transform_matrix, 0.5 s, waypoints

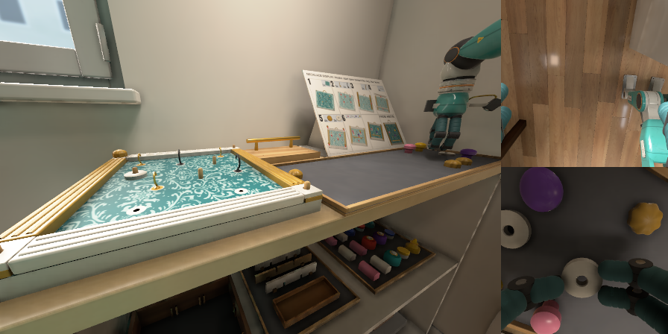R 408 -709 830, 0 0 -100, -51 86 0, 26, tips 0 -25 129, 12 18 131, -12 18 131. L 330 396 955, -2 8 -100, 2 -100 -8, 126, tips 0 75 145, 12 -74 147, -12 -74 147. Base. Head -23 17. Camera 178 -37 922, 88 -37 -30, -39 -92 0
right matrix: -0.860 -0.510 0.001 0.408 -0.510 0.860 -0.005 -0.709 0.002 -0.005 -1.000 0.830; gripper: 0.026; thumb: 0.000 -0.025 0.129; index: 0.012 0.018 0.131; middle: -0.012 0.018 0.131
left matrix: 1.000 0.023 -0.017 0.330 0.025 -0.997 0.076 0.396 -0.015 -0.076 -0.997 0.955; gripper: 0.126; thumb: 0.000 0.075 0.145; index: 0.012 -0.074 0.147; middle: -0.012 -0.074 0.147
base: 0.000 0.000 0.000
head: -0.399 0.299

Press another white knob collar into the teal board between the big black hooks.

right matrix: -0.860 -0.510 0.000 0.435 -0.510 0.860 -0.005 -0.588 0.003 -0.004 -1.000 0.861; gripper: 0.011; thumb: 0.000 -0.020 0.128; index: 0.012 0.014 0.130; middle: -0.012 0.015 0.129
left matrix: 1.000 0.023 -0.017 0.330 0.025 -0.997 0.075 0.396 -0.015 -0.076 -0.997 0.954
head: -0.396 0.300
